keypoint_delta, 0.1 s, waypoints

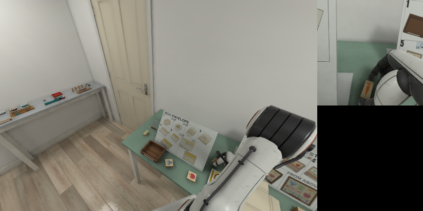R 420 816 468, -28 88 38, 81 1 59, 37, tips 21 26 176, 21 108 178, 9 62 106, -14 57 94, -30 56 84. Base. Camera 845, 0 57 82, 100 0 0

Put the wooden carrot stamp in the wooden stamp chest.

R499499500507501505497501496t500504500i500494500r500500500l500500500 B500500500
